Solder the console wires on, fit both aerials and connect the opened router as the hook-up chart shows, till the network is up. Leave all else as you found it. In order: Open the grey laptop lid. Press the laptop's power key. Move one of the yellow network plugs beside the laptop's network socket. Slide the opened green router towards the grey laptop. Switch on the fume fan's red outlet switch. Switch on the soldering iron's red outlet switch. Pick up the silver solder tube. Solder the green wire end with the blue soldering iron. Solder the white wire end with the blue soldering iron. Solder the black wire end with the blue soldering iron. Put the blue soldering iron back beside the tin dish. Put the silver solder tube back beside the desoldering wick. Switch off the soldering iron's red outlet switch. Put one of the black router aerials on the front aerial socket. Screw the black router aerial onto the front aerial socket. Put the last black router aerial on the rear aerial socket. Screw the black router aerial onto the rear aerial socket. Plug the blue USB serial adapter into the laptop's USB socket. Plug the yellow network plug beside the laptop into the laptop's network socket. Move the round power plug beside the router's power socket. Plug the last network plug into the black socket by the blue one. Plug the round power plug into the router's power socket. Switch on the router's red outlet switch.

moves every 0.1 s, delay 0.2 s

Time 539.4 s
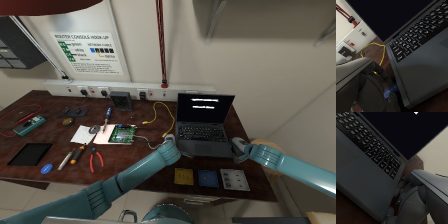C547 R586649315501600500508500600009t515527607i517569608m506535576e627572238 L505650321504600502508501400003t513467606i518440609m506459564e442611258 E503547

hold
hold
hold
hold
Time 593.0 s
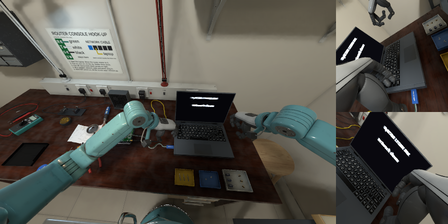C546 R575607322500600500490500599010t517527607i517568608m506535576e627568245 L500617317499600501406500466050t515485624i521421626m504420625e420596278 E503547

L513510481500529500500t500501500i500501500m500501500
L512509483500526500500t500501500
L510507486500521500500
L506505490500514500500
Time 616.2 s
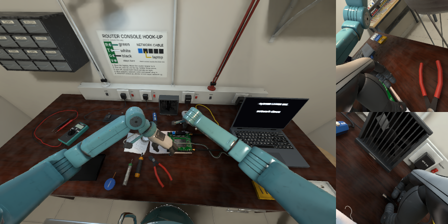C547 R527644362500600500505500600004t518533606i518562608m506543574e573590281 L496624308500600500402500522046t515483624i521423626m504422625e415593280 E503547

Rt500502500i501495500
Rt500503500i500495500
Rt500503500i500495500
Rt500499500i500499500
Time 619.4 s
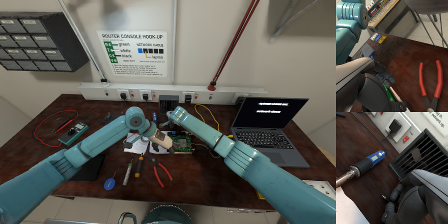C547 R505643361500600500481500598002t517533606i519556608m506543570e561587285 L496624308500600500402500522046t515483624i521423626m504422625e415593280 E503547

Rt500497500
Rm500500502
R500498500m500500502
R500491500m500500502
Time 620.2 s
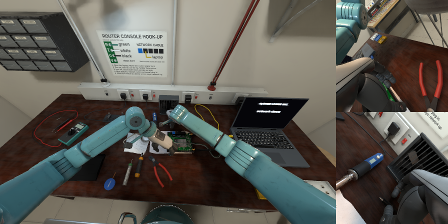C547 R505638361500600500481500598011t517528607i518566608m506543574e563587285 L496624308500600500402500522046t515483624i521423626m504422625e415593280 E503547

R539496493499496500500
R546501492499496500500
R547501492500496500500e543499487
R547501492500496500500e543496485
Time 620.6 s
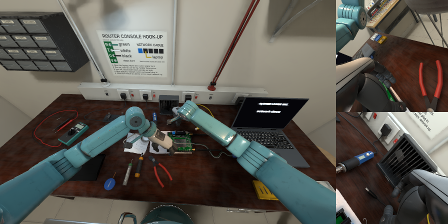C547 R518633359500600500477500597011t517528607i518566608m506543574e578588282 L496624308500600500402500522046t515483624i521423626m504422625e415593280 E503547

R547502491499496501500
R543501492499496501500
R537501494500497500500
R527501495500498500500
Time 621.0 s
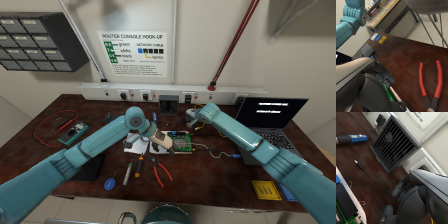C547 R538634355499600500471500596011t517528607i518566608m506543574e594586276 L496624308500600500402500522046t515483624i521423626m504422625e415593280 E503547

R519501497499498500500
R510500499
R503500500
hold
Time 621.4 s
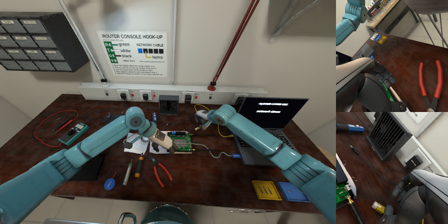C547 R548634353499600500468500595011t517528607i518566608m506543574e601585272 L496624308500600500402500522046t515483624i521423626m504422625e415593280 E503547

hold
hold
hold
hold
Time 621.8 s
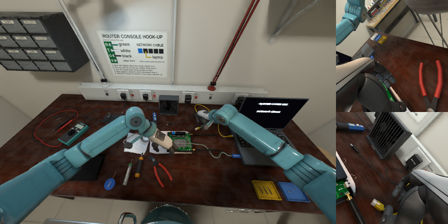C547 R549634353499600499468500595011t517528607i518566608m506543574e601585272 L496624308500600500402500522046t515483624i521423626m504422625e415593280 E503547

hold
hold
hold
hold
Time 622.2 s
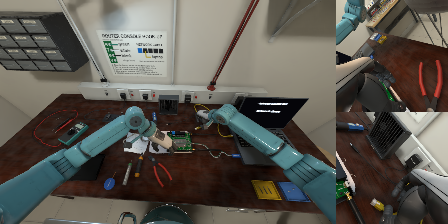C547 R549634353499600499468500595011t517528607i518566608m506543574e601585272 L496624308500600500402500522046t515483624i521423626m504422625e415593280 E503547

hold
hold
hold
hold
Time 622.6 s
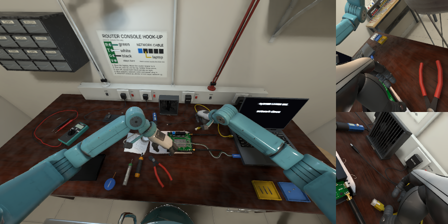C547 R549634353499600499468500595011t517528607i518566608m506543574e600585272 L496624308500600500402500522046t515483624i521423626m504422625e415593280 E503547

hold
hold
hold
hold
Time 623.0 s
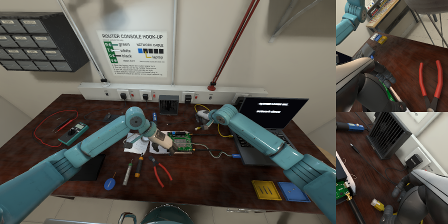C547 R549634353499600499468500595011t517528607i518566608m506543574e600585272 L496624308500600500402500522046t515483624i521423626m504422625e415593280 E503547

hold
hold
hold
hold
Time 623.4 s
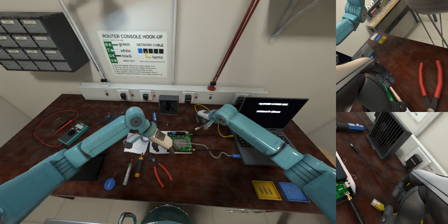C547 R549634353499600499468500595011t517528607i518566608m506543574e600585272 L496624308500600500402500522046t515483624i521423626m504422625e415593280 E503547

hold
hold
hold
hold
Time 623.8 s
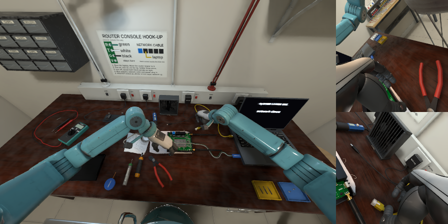C547 R549634353499600499468500595011t517528607i518566608m506543574e601585272 L496624308500600500402500522046t515483624i521423626m504422625e415593280 E503547

hold
hold
hold
hold
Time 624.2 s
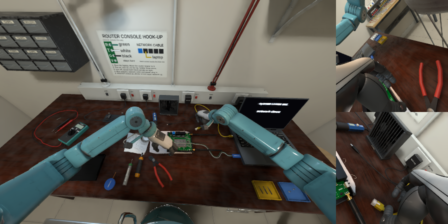C547 R549634353499600499468500595011t517528607i518566608m506543574e601585272 L496624308500600500402500522046t515483624i521423626m504422625e415593280 E503547

hold
hold
hold
hold
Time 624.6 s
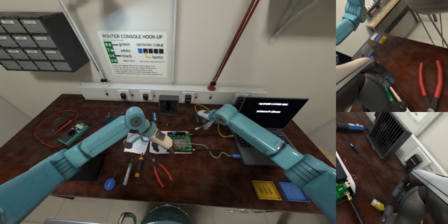C547 R549634353499600499468500595011t517528607i518566608m506543574e601585272 L496624308500600500402500522046t515483624i521423626m504422625e415593280 E503547

hold
hold
hold
hold
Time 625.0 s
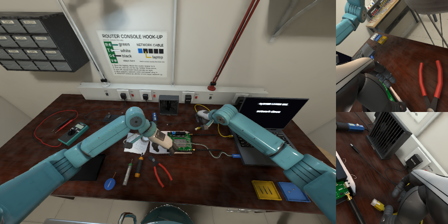C547 R549634353499600499468500595011t517528607i518566608m506543574e601585272 L496624308500600500402500522046t515483624i521423626m504422625e415593280 E503547

hold
hold
hold
hold
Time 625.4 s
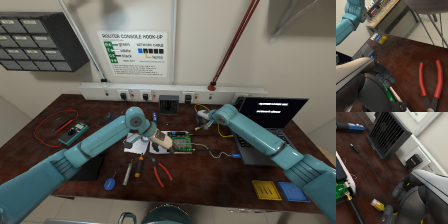C547 R549634353499600499468500595011t517528607i518566608m506543574e601585272 L496624308500600500402500522046t515483624i521423626m504422625e415593280 E503547

hold
hold
hold
hold
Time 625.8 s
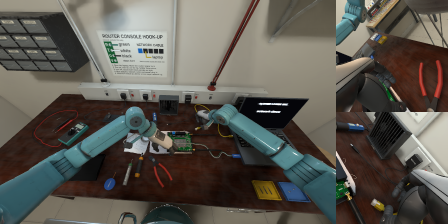C547 R549634353499600499468500595011t517528607i518566608m506543574e601585272 L496624308500600500402500522046t515483624i521423626m504422625e415593280 E503547

hold
hold
hold
hold
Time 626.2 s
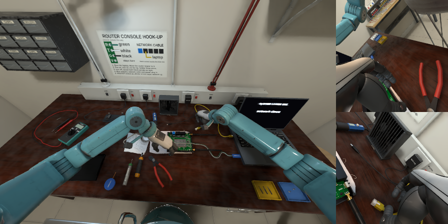C547 R549634353499600499468500595011t517528607i518566608m506543574e601585272 L496624308500600500402500522046t515483624i521423626m504422625e415593280 E503547

hold
hold
hold
hold
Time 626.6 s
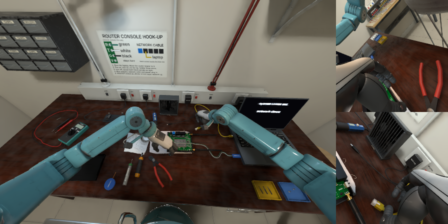C547 R549634353499600499468500595011t517528607i518566608m506543574e601585272 L496624308500600500402500522046t515483624i521423626m504422625e415593280 E503547

hold
hold
hold
hold
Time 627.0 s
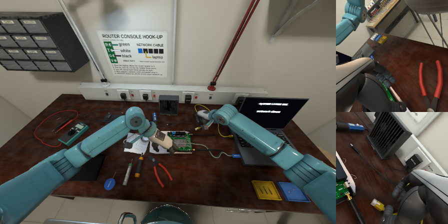C547 R549634353499600499468500595011t517528607i518566608m506543574e601585272 L496624308500600500402500522046t515483624i521423626m504422625e415593280 E503547

hold
hold
hold
hold
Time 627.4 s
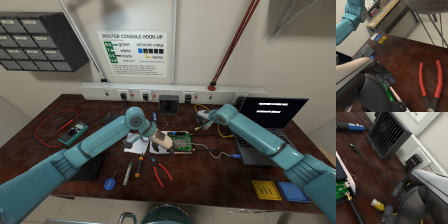C547 R549634353499600499468500595011t517528607i518566608m506543574e601585272 L496624308500600500402500522046t515483624i521423626m504422625e415593280 E503547

hold
hold
hold
hold
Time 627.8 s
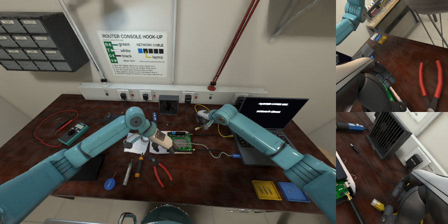C547 R549634353499600499468500595011t517528607i518566608m506543574e601585272 L496624308500600500402500522046t515483624i521423626m504422625e415593280 E503547

hold
hold
hold
hold
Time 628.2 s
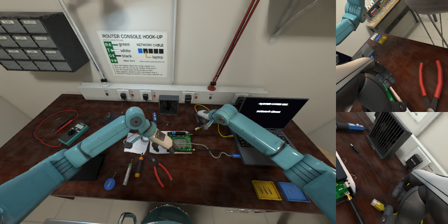C547 R549634353499600499468500595011t517528607i518566608m506543574e601585272 L496624308500600500402500522046t515483624i521423626m504422625e415593280 E503547

R500508499501498500500
R499516499501495500500
R499520499500494499500
R499518500500495499500
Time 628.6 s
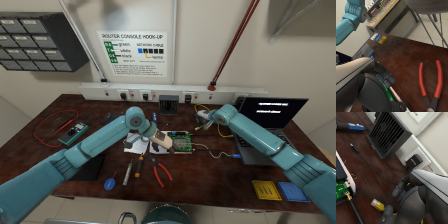C547 R549636353500600500466500594011t517528607i518566608m506543574e600585272 L496624308500600500402500522046t515483624i521423626m504422625e415593280 E503547

R499514500500497500500
R500510500
R500505500
hold
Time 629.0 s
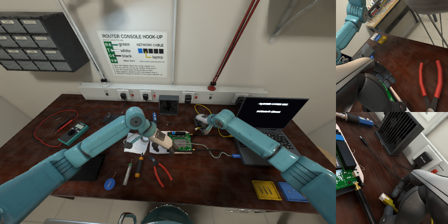C547 R548643353500600500460500592011t517528607i518566608m506543574e599587272 L496624308500600500402500522046t515483624i521423626m504422625e415593280 E503547

hold
hold
hold
Rt500505500i500495500
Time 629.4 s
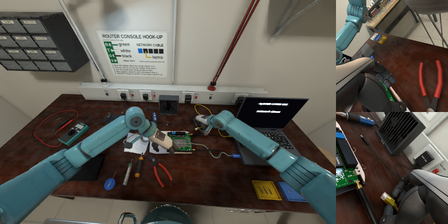C547 R548644353500600500460500592011t517528607i518566608m506543574e599587272 L496624308500600500402500522046t515483624i521423626m504422625e415593280 E503547

hold
hold
Ri500495500
hold
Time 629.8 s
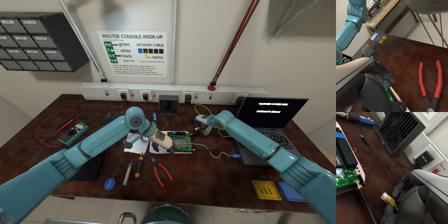C547 R548644353500600500460500592005t517532607i518562608m506543574e599587272 L496624308500600500402500522046t515483624i521423626m504422625e415593280 E503547

Rt500502499i500495500
R500502500t500499499i500499500
Rt501503498i501497498m500500498
Rt501506496i501494496m500500497
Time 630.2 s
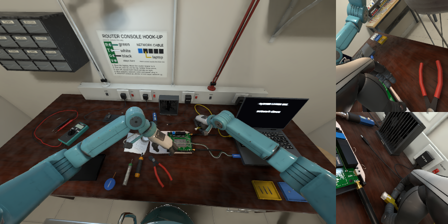C547 R548644353500600500460500592003t517533607i518558608m506543574e599587272 L496624308500600500402500522046t515483624i521423626m504422625e415593280 E503547

Rt501507496m500500497
R500498499t500508497i501492497m500500497 L505501500
R500494500m500500497 L515504500
R500487501m500500497 L525509500
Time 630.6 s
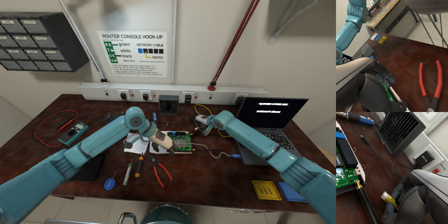C547 R548644353500600500460500592002t518534606i518558607m506543571e599587271 L496624308500600500402500522046t515483624i521423626m504422625e416593280 E503547

R500480501t501508496m500500497 L533514501
R495478501501494499500 L529519502
R486480501503485498500m500500497 L517523503
R477486501504477496500 L506523504
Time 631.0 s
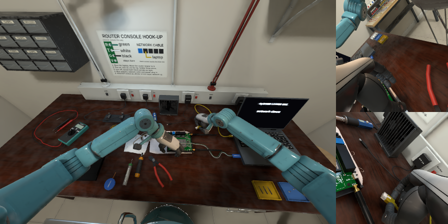C547 R548638353500600500459500591002t517534606i518558608m507544567e600585273 L508629308500600500402500522046t515483624i521423626m504422625e426595282 E503547

R472491501505472495500m500500497 L501519505
R470494501505469495500 L500512505
R470494501505468495500 L500506506
R470494501506468495500m500501499 L500501505
